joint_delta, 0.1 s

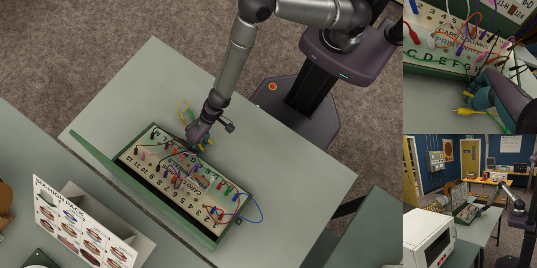R joints 42 67 20 93 -16 -12 2, 590 -191 835, 8 20 -98, 94 -35 1, 1, tips 15 36 125, 16 59 126, 6 43 74, -10 40 66, -21 39 60. Torso joints 789. Base. Camera 913 64 2192, -25 -20 -95, -60 80 -1

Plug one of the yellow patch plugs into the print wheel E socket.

R499502499499501501500499t502518494i503483494m500500497r500500497l501500497 B500500500
